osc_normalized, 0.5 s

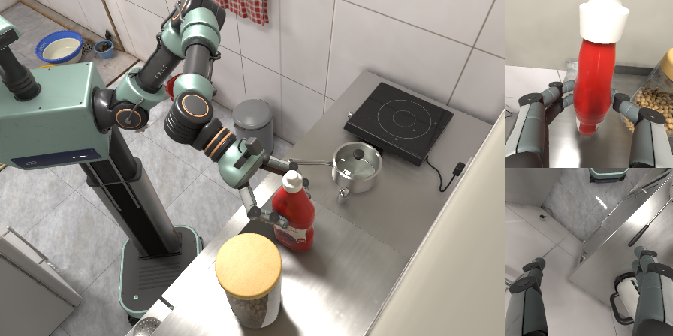R 658 -236 1213, 0 0 -100, 0 100 0, 126, tips 0 -75 146, 12 74 147, -12 74 147. L 523 594 1640, 60 67 -44, 75 -67 0, 44, tips 0 34 145, 12 -26 146, -12 -27 147. Camera 874 531 2272, -57 1 -82, 11 99 -7

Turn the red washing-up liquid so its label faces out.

[-0.003, 0.001, 0.002, 0.000, 0.000, 0.000, -1.00, 0.000, 0.000, 0.000, 0.000, 0.000, 0.000, 0.000, 0.000, 0.000, -0.006, 0.015, 0.007, -0.005, -0.007, -0.414, 0.54, 0.000, 0.000, 0.000, 0.000, 0.000, 0.000, 0.000, 0.000, 0.000]
